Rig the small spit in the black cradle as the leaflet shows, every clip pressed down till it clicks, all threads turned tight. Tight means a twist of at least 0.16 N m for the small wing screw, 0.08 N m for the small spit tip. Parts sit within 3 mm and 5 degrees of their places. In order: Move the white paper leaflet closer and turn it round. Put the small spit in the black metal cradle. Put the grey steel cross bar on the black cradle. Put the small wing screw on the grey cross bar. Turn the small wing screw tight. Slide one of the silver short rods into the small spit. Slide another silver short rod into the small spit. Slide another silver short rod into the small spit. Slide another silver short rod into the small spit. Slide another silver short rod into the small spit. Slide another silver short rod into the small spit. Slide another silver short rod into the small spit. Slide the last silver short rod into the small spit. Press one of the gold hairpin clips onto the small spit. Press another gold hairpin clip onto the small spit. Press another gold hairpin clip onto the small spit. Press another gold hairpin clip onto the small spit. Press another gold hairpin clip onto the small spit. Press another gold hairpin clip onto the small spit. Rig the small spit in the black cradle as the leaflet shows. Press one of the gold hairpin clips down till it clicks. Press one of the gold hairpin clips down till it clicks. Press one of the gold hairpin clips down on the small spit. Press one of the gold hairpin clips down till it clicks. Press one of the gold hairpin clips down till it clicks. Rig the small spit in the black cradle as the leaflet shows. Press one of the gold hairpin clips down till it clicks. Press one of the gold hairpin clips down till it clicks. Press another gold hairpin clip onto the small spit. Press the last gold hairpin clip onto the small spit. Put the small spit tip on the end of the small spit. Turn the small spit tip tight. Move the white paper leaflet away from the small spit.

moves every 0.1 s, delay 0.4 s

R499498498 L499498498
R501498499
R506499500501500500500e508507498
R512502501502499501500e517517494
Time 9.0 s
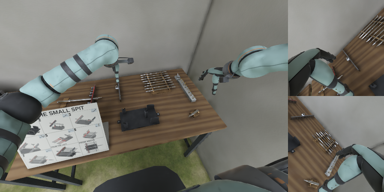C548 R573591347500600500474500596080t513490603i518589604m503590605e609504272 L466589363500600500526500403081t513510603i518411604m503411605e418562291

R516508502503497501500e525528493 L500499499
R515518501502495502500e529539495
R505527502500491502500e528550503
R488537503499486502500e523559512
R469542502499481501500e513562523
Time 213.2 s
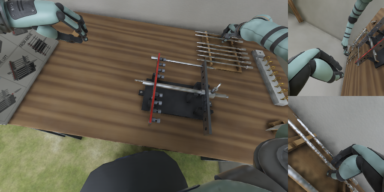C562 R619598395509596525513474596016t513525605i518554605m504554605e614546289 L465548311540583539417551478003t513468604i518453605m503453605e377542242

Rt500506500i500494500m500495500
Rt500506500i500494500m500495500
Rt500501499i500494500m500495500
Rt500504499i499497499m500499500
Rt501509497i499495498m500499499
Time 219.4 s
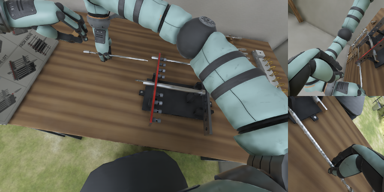C562 R472585337500593538486537408002t513532605i518546606m503548605e536543310 L465548311540583539417551478003t513468604i518453605m503453605e377542242

hold
R502498499
R503499499
R503499499
hold
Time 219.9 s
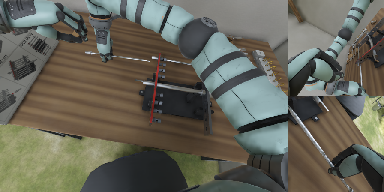C562 R473585337501593538486537408002t513532605i518546606m503548605e537544311 L465548311540583539417551478003t513468604i518453605m503453605e377542242

hold
R503498499500499501500
R505498498500499502500
R507498498501498503500
R509498498501496505500
R510498497501496506500
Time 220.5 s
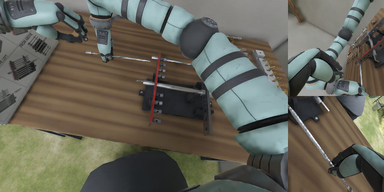C562 R473585337501593538486537408002t513532605i518546605m503548605e538544311 L465548311540583539417551478003t513468604i518453605m503453605e377542242

R510498497501497505500
R507498497501497504500
R505498498500498503500
R503498499
hold
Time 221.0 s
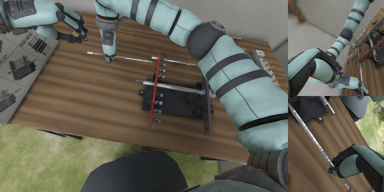C562 R476585336492592539488538408002t513532605i518546605m503548605e545547312 L465548311540583539417551478003t513468604i518453605m503453605e377542242

hold
hold
R503498499501499501500
R504498498501499502500t499506498
hold
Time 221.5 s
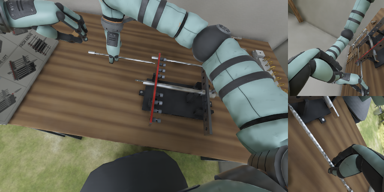C562 R478585336487591539489538408002t513532605i518546605m503548605e549548313 L465548311540583539417551478003t513468604i518453605m503453605e377542242

R502498499500500501500
R503498499
R506498498
R507498498
R506498498
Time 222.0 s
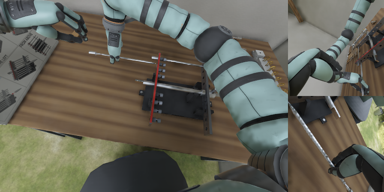C562 R479585336485591540490538408002t513532605i518546605m503548605e550549313 L465548311540583539417551478003t513468604i518453605m503453605e377542242

hold
R503498499t502505499
Ri499497499m500498499
hold
hold
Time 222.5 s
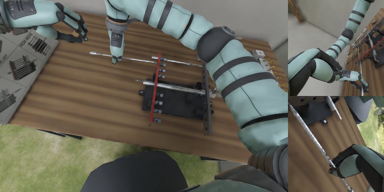C562 R481585335485591539489538408000t511533604i518545605m503547605e553549313 L465548311540583539417551478003t513468604i518453605m503453605e377542242

R503498498
R504498498t501504499m500499500
hold
hold
hold
